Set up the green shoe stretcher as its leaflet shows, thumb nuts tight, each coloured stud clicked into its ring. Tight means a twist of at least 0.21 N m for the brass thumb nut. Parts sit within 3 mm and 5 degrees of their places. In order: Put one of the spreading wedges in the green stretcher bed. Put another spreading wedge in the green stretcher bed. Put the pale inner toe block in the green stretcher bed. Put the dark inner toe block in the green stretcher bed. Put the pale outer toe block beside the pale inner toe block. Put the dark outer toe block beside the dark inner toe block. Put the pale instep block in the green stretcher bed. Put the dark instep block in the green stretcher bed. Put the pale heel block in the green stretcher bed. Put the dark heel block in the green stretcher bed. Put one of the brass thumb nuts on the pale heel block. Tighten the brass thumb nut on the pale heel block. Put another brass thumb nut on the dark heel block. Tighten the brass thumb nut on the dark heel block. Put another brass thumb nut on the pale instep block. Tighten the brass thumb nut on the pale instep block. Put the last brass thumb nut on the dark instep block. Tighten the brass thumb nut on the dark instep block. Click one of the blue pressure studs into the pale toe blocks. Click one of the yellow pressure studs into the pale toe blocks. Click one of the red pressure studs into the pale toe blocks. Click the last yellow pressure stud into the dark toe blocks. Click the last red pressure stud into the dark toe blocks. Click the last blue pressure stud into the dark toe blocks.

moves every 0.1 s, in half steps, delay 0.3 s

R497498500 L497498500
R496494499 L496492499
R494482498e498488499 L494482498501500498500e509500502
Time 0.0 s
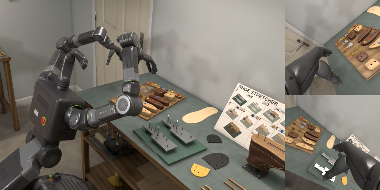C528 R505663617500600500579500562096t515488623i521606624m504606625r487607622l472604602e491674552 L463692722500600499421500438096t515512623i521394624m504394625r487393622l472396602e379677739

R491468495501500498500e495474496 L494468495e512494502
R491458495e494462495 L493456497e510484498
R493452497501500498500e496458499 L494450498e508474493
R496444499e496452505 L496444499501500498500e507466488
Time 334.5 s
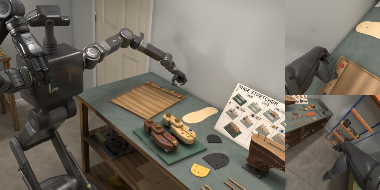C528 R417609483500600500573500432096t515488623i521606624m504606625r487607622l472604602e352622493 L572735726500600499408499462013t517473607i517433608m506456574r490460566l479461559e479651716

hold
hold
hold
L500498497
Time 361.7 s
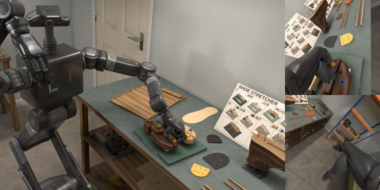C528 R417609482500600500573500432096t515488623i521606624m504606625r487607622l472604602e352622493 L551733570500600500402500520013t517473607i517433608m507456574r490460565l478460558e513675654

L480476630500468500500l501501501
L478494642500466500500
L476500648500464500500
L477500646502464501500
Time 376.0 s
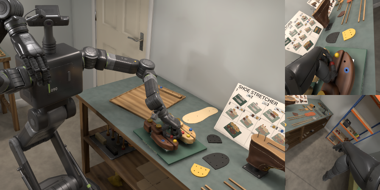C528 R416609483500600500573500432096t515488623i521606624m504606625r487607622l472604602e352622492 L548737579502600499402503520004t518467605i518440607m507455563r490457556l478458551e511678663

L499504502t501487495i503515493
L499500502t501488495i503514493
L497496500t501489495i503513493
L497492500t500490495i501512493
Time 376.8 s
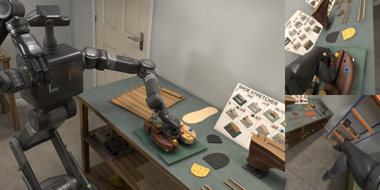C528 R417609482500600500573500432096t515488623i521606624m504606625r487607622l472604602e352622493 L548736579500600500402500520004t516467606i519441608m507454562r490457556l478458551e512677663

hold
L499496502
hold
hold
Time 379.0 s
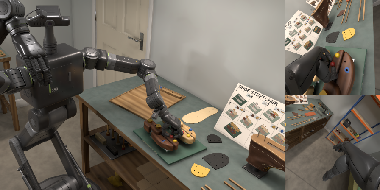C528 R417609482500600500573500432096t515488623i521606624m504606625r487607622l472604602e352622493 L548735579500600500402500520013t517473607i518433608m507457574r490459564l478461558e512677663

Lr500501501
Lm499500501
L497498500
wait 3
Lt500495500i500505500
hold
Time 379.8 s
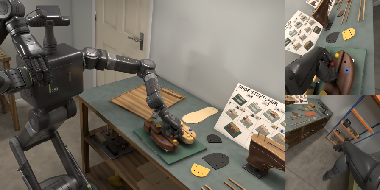C528 R417609482500600500573500432096t515488623i521606624m504606625r487607622l472604602e352622493 L548735579500600500402500520013t517473607i518433608m506457574r490460566l479461559e512677662

Li500505500
Li501505500
Li501505500
Lt501499500i501505500
Lt501501499i500502499
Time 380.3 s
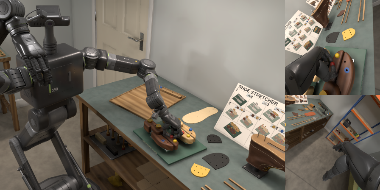C528 R417609482500600500573500432096t515488623i521606624m504606625r487607622l472604602e352622493 L548735579500600500402500520006t517468607i518437608m506457574r490460566l479461559e512677662

Lt501498498i500504497m500500498r500500498l500500499
Lt501494497i501506496m501500497r500500497l500500497
Lt500494497
L499496502t500495497i501505497m500500497r500500497
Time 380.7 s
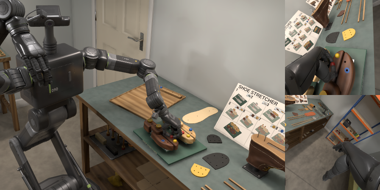C528 R417609482500600500573500432096t515488623i521606624m504606625r487607622l472604602e352622493 L548735579500600500402500520005t518469606i518440608m506457574r490460566l479461559e512677662

L499494502t499498498i500504498m500500497r500500497l501499498
L499490502t499499499i500503498m500500497l501499498
L499484502m500500497r500499497l500499498
L499480502t500499499m500500497l500500498
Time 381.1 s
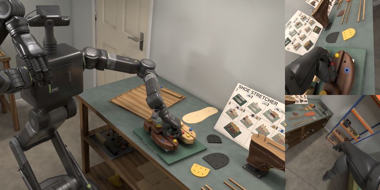C528 R417609482500600500573500432096t515488623i521606624m504606625r487607622l472604602e352622493 L548735579500600500402500520005t518468606i518440608m506457571r490460562l479461556e512677662

L499478502m500499498e503486500
L499478502
L499476502
L499480502
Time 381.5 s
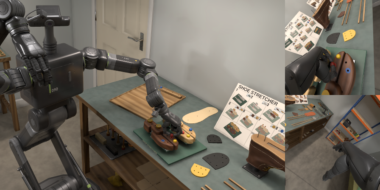C528 R417609482500600500573500432096t515488623i521606624m504606625r487607622l472604602e352622493 L548732579500600500402500520005t518468606i518440608m506457567r490459559l479460554e512676663

hold
hold
hold
L498506499
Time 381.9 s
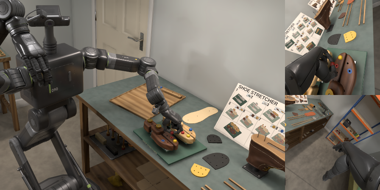C528 R417609482500600500573500432096t515488623i521606624m504606625r487607622l472604602e351622493 L548729579500600500402500520005t518468606i518440608m506456566r490459559l479460553e512674663

L497514497
L497518500
L499514502
L500510503
L499506502
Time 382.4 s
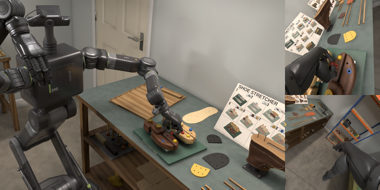C528 R417609482500600500573500432096t515488623i521606624m504606625r487607622l472604602e351622493 L548730579500600500402500520005t518468606i518440608m506456566r490459559l479460553e512674662

L500506503
hold
L499502502
hold
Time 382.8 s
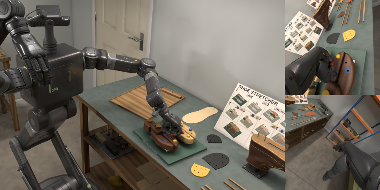C528 R417609482500600500573500432096t515488623i521606624m504606625r487607622l472604602e351622493 L548733579500600500402500520005t518468606i518440608m506456566r490459559l479460553e512675662

hold
hold
L499500502t499496497i501506497r500499500
L499504502t500492496i502509496r500499499l500499500
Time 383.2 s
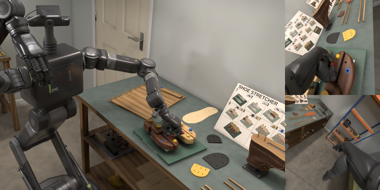C528 R417609482500600500573500432096t515488623i521606624m504606625r487607622l472604602e351622493 L548734579500600500402500520005t518468606i518440608m506456566r490459559l479460553e512676662

L499506502t500491495i502510495m500500498l500499499
L499506502t500490495i502512494r500499498
L499506502m500499497l500499498
L499508502
L499516502t501488494i503513493r499499499
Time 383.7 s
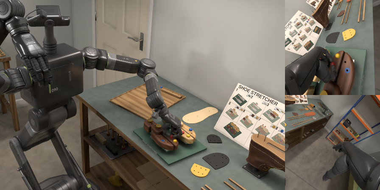C528 R417609482500600500573500432096t515488623i521606624m504606625r487607622l472604602e351622493 L548735579500600500402500520005t517468606i518440608m507456565r490458558l478459553e512676662

L499524502t501486493i503515492
L499532502t502484492i503517490
L500534500t503482491i502519489
L499530502t504481490i501517490
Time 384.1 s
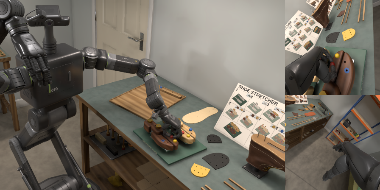C528 R417609483500600500573500432096t515488623i521606624m504606625r487607622l472604602e351622493 L548736579501600499402501520006t517468606i519440608m506455563r490457557l478458551e512677662

Lt505480489i503519489
Lt505480490
L501528506r500500499
hold
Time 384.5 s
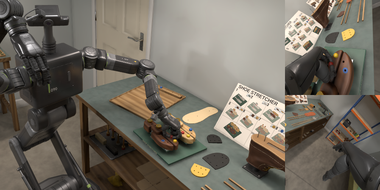C528 R416609483500600500573500432096t515488623i521606624m504606625r487607622l472604602e351622492 L548737578502600498402502520002t515466604i519442605m506455563r489457556l478458551e511678662

L501532506
L501536506
L501538506
hold
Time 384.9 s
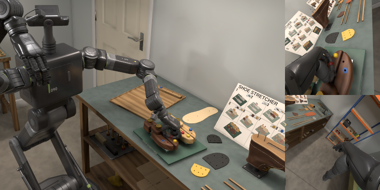C528 R416609483500600500573500432096t515488623i521606624m504606625r487607622l472604602e351622492 L548737578502600498402502520002t515466604i519442605m506455563r490457556l478458551e511678662

hold
L502524507t505482491i504518491
L503504513t502489496i501509497
L503496513t501490497i501507498
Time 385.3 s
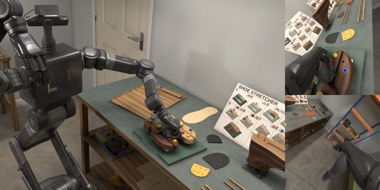C528 R416609483500600500573500432096t515488623i521606624m504606625r487607622l472604602e352622492 L547737578502600498402503520000t516464603i519444604m507455563r490457556l478458551e511678662

L504492511t501491497i501507498
L504490511t501491497
L504490511i501507497e502488504
L504492511i501507497
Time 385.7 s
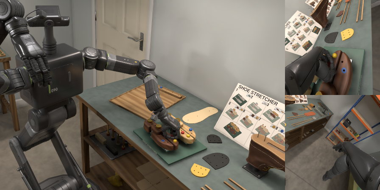C528 R417610482500600500573500432096t515488623i521606624m504606625r487607622l472604602e352622493 L547737577501600500402501520000t518461603i520450604m507455563r490457556l478458551e512678662

hold
Lt501492496
Lt501493497i501506497
Lt501492497i501507497
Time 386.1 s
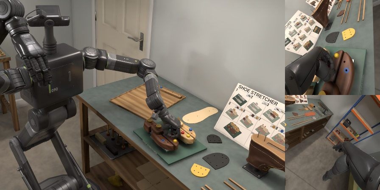C528 R417609482500600500573500432096t515488623i521606624m504606625r487607622l472604602e352622493 L548736579500600500402500520000t518460605i520450606m507455563r490457556l478458551e512676662

Lt501492496
Lt501491496i501508496
Lt501491495
hold
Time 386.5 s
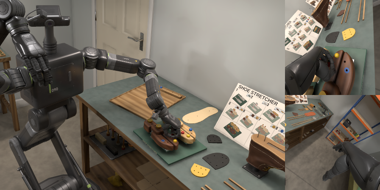C528 R417609482500600500573500432096t515488623i521606624m504606625r487607622l472604602e352622493 L548736579500600500402500520000t518460606i521450607m507455563r490457556l478458551e512676662

Lt502491496i501507496m500500499r500499499
Lt502497498i501502498m500499497r500499498l500499498
Lt501499499i500500499m500500501r500499500l501500500
Li500500499m500501503r500501502l500501501
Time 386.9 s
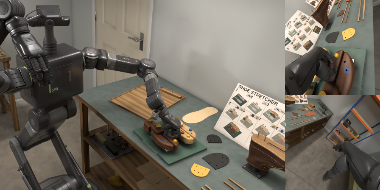C528 R417609482500600500573500432096t515488623i521606624m504606625r487607622l472604602e352622493 L548736579500600500402500520000t516460606i519450607m507455563r490457556l478458551e512676662

Lt500500499i500499500m500501505r500502502l501502503
Lt500506501i499492501m500501506r500503503
Lt500512501i498485501m500500506r500501504l500501505
Lt500512501i498485501m500500506r500501508l500501504
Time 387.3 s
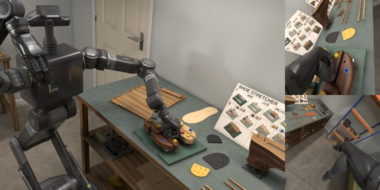C528 R417609482500600500573500432096t515488623i521606624m504606625r487607622l472604602e351622493 L548736579500600500402500520000t517460606i520449607m507455564r490457556l478458551e512676662

Lt500508500m500500505
Li499497500m500501504l501502503
Lr500500502l501501503
Lt500499500
